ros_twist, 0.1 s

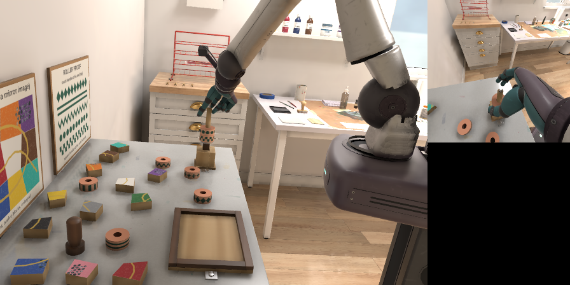R 529 -224 189, 53 -10 -84, -18 -98 0, 62, tips 15 8 125, 24 85 126, 6 85 125, -10 40 65, -22 40 59. Base. Camera 191 792 453, 27 -91 -33, -94 -32 9

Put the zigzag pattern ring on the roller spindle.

twist: {linear: {x: 0.134, y: 0.073, z: 0.049}, angular: {x: -0.02, y: 0.00, z: 0.10}}
gripper: {position: 0.062}
thumb: {thumb_x: 0.000, thumb_y: 0.000, thumb_z: 0.000}
index: {index_x: 0.000, index_y: 0.000, index_z: 0.000}
middle: {middle_x: 0.000, middle_y: 0.000, middle_z: 0.000}
ring: {ring_x: 0.000, ring_y: 0.000, ring_z: 0.000}
little: {little_x: 0.000, little_y: 0.000, little_z: 0.000}
cmd_vel: {linear: {x: 0.000, y: 0.000}, angular: {z: 0.00}}
